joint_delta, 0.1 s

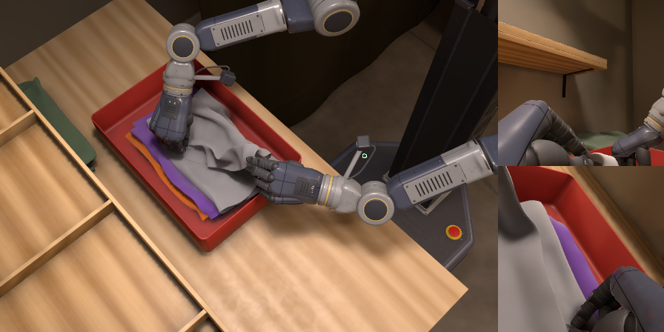R joints 27 14 2 68 35 -64 -69, 484 -311 28, 2 1 -100, 87 49 2, 0, tips 15 38 123, 17 52 124, 6 45 63, -10 43 56, -22 42 51. L joints -8 4 -20 61 132 -41 -100, 431 -127 139, 15 -89 -43, -71 21 -67, 0, tips 15 -43 125, 16 -55 126, 6 -45 63, -10 -43 56, -22 -42 51. Torso joints 712. Base. Camera 759 272 1079, -29 -37 -88, -74 67 -4

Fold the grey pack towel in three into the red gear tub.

R499495501517493497519501t506539477i509463475m500500500r500500500l500500500 L500500500500500500500501t507454472i511547468m500500500r500500500l501501501
